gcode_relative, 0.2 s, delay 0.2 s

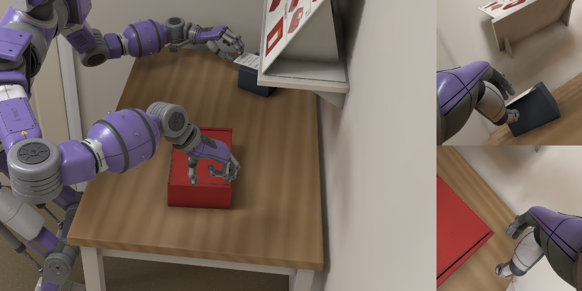R 539 -214 922, 1 0 -100, 94 34 1, 61, tips 15 9 124, 23 85 125, 6 84 125, -10 40 66. L 552 458 858, 78 -24 -57, -55 17 -82, 28, tips 15 -26 124, 24 -69 125, 6 -68 125, -10 -40 66. Base. Camera 612 -1300 1892, -4 78 -63, 99 9 4

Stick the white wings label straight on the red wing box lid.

T1 G91 G1 X0.0 Y0.0 Z0.0 A0.0 B0.0 C0.0 S60.4
T2 G91 G1 X8.9 Y-4.4 Z-0.7 A0.0 B0.0 C0.0 S27.9
